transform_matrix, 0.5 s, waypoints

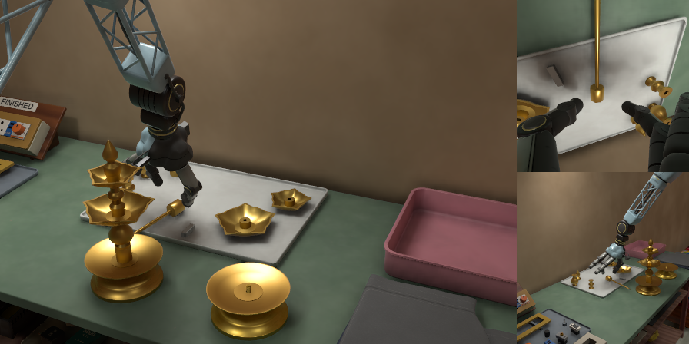R 695 372 75, 20 27 -94, -21 95 23, 68, tips 0 -47 176, 30 124 157, 0 44 178, -30 125 157. Base. Camera 47 -746 780, 55 69 -46, 78 -63 -2
matrix: -0.957 -0.211 0.199 0.695 -0.154 0.951 0.270 0.372 -0.246 0.228 -0.942 0.075; gripper: 0.068; thumb: 0.000 -0.047 0.176; index: 0.030 0.124 0.157; middle: 0.000 0.044 0.178; ring: -0.030 0.125 0.157
base: 0.000 0.000 0.000

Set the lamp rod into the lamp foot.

matrix: -0.957 -0.211 0.199 0.696 -0.154 0.951 0.269 0.371 -0.246 0.227 -0.942 0.051; gripper: 0.050; thumb: 0.000 -0.038 0.176; index: 0.030 0.125 0.157; middle: 0.000 0.035 0.178; ring: -0.030 0.124 0.157
